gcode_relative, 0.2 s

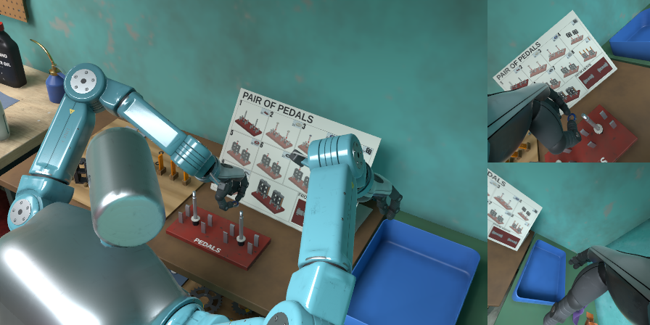R 422 -340 361, 0 0 -100, 97 -26 0, 96, tips 15 -12 123, 21 106 124, 4 106 125. L 494 33 138, 1 -11 -99, -100 -7 0, 6, tips 18 -31 107, 18 -60 108, 6 -44 67. Base. Camera -293 -671 1067, 61 52 -60, 66 -75 1

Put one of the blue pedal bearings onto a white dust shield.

T2 G91 G1 X1.1 Y-8.7 Z-0.6 A-0.4 B0.0 C0.0 S2.4
